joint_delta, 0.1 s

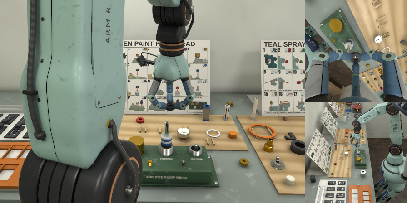R joints 21 1 122 4 48 36, 336 -129 178, 2 -1 -100, 51 -86 2, 23, tips 0 -21 132, 16 9 133, -17 9 133. Torso joints 280. Base. Camera -276 -92 501, 89 2 -45, 2 -100 0

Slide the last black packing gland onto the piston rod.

R501468536499504500485t500506496i491495494m510495494
